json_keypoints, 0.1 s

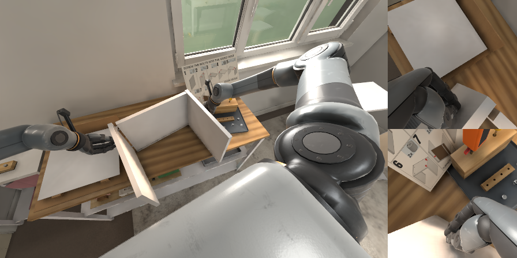R 568 -307 906, 24 77 -59, 14 -63 -77, 0, tips 16 46 122, 24 54 126, 6 53 125, -14 61 120. L 549 135 997, 13 -80 -59, -24 -60 76, 0, tips 15 -44 118, 24 -49 124, 6 -49 124, -13 -51 121. Base. Head -29 55. Camera 114 -35 1516, 50 -27 -82, -48 -88 0
{"right": {"points": [539.6, -399.4, 976.7, 566.8, -300.3, 914.0, 569.5, -312.8, 898.6], "thumb": [16.1, 45.6, 122.4], "index": [24.1, 53.9, 125.7], "middle": [5.6, 52.5, 125.1], "ring": [-13.8, 60.5, 120.3]}, "left": {"points": [533.5, 230.8, 1067.6, 546.8, 129.2, 1004.3, 551.5, 141.3, 989.1], "thumb": [15.4, -44.4, 118.5], "index": [23.6, -48.7, 123.6], "middle": [5.6, -48.8, 123.5], "ring": [-12.9, -50.9, 120.5]}, "base": [0.0, 0.0, 0.000], "head": [-0.499, 0.967]}

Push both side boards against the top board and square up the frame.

{"right": {"points": [548.8, -408.5, 980.8, 574.2, -308.8, 918.2, 577.2, -321.5, 902.4], "thumb": [17.1, 47.9, 121.8], "index": [23.1, 48.0, 123.4], "middle": [5.6, 49.8, 123.8], "ring": [-13.8, 61.5, 120.3]}, "left": {"points": [536.3, 239.0, 1059.7, 550.5, 137.6, 996.3, 555.1, 149.7, 981.1], "thumb": [20.4, -64.2, 109.3], "index": [22.7, -32.0, 114.6], "middle": [5.6, -41.3, 119.1], "ring": [-12.7, -51.1, 120.6]}}
